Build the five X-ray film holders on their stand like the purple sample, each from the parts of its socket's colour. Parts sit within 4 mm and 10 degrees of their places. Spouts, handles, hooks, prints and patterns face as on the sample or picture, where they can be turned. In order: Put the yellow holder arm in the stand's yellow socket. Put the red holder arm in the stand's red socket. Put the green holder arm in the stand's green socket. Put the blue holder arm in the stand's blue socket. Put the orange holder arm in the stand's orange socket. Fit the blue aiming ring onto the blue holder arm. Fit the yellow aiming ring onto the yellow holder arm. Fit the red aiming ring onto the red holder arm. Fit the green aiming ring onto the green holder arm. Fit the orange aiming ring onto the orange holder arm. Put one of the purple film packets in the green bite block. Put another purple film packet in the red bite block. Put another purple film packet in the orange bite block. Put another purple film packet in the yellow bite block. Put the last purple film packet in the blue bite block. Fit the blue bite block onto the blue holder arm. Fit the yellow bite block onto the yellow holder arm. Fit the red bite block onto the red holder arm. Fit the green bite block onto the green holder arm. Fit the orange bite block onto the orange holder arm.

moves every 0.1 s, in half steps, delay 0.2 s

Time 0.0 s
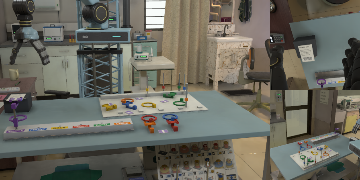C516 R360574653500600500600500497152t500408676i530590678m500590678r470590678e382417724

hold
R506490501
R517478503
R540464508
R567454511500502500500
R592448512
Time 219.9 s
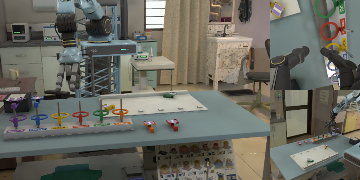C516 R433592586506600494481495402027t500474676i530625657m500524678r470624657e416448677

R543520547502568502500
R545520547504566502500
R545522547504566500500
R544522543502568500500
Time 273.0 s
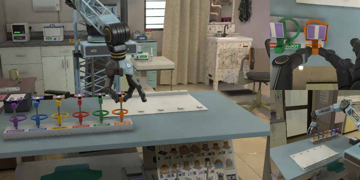C516 R485600563503599515598495517010t500482675i530595676m500516678r470594676e428491646

Rt500499500
R500498500t500499500m500500499
R500490500t500497499m500502499
R500478500t500493500i500510495m500507500r500509495
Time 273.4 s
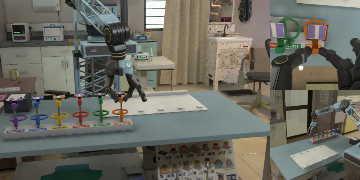C516 R485600563503599515598495517014t500481676i530595676m500518678r470596676e428491646

R494462499t500493500i500519489m500507500r500517490
R484450498i500520488m500505500r500517490e485478512
R458432493t500498500i500519487m500502500r500516489e472472517
R431420488i500513491r500514490e463466522
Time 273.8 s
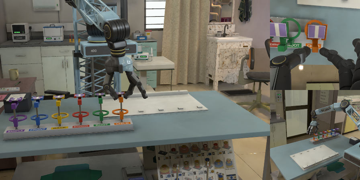C516 R484595563502599515598495517024t500476676i530603672m500523678r470603672e427489647

R411412484i500508494r500511491e457466526
R405416486i500504497
R401426485i500501499r500502498
R405438486i500503497r500505496
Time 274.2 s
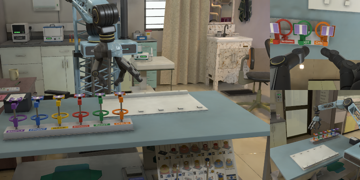C516 R469577560503599514598495517028t500474676i530623658m500525678r470623659e418480652

R427464488i500502498r500505496
R451488491i500503497
R476502495
hold
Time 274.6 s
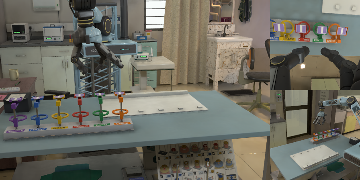C516 R453567558503599514598494517028t500474676i530622659m500525678r470624658e413478655

hold
hold
hold
hold
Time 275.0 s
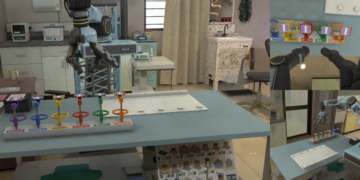C516 R450567557503599515598495517028t500474676i530622659m500525678r470623658e412478655

R500500500
hold
hold
hold
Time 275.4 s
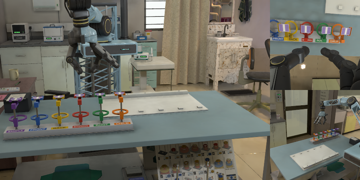C516 R450567557503599515598495517028t500474676i530622659m500525678r470623658e412478655

hold
hold
hold
hold
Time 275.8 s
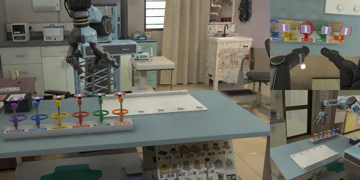C516 R450567557503599515598495517028t500474676i530622659m500525678r470623658e412478655

done
